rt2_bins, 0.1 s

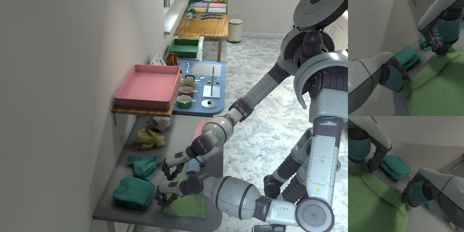R 651 209 789, 21 0 -98, 96 17 21, 0, tips 22 50 154, 30 63 155, 6 64 156. L 648 373 785, 20 0 -98, -96 18 -20, 0, tips 20 -49 153, 30 -62 154, 6 -64 155. Base. Camera 456 1285 1892, 13 -82 -56, -99 -15 -1

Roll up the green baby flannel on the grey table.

0 125 128 130 129 117 128 255 128 128 128 128 128 128 128 128 128 125 128 130 128 117 128 255 128 128 128 128 128 128 128 128 128 128 128 128
